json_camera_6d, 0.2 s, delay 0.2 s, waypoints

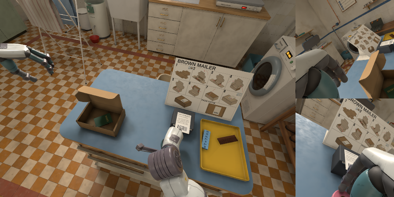R 105 213 656, 3 51 86, 54 -73 41, 42, tips 21 7 153, 29 66 154, 5 73 156. L -451 -104 575, 24 51 83, -86 51 -7, 56, tips 21 -20 153, 30 -96 155, 6 -97 155. Base. Camera 730, 5 -61 -79
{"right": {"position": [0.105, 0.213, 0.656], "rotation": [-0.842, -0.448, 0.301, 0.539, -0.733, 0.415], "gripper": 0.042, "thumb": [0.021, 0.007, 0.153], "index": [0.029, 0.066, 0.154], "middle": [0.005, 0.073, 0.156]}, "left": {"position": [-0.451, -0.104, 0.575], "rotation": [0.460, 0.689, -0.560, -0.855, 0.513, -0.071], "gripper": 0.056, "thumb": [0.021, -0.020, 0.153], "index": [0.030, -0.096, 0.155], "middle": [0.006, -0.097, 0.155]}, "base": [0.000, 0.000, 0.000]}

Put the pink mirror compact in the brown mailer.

{"right": {"position": [-0.034, 0.174, 0.659], "rotation": [-0.987, -0.140, 0.080, 0.160, -0.912, 0.379], "gripper": 0.028, "thumb": [0.020, 0.015, 0.153], "index": [0.029, 0.064, 0.153], "middle": [0.007, 0.064, 0.152]}, "left": {"position": [-0.450, -0.105, 0.575], "rotation": [0.467, 0.684, -0.561, -0.853, 0.516, -0.081], "gripper": 0.056, "thumb": [0.021, -0.019, 0.153], "index": [0.030, -0.096, 0.155], "middle": [0.006, -0.097, 0.155]}, "base": [0.000, -0.001, 0.000]}
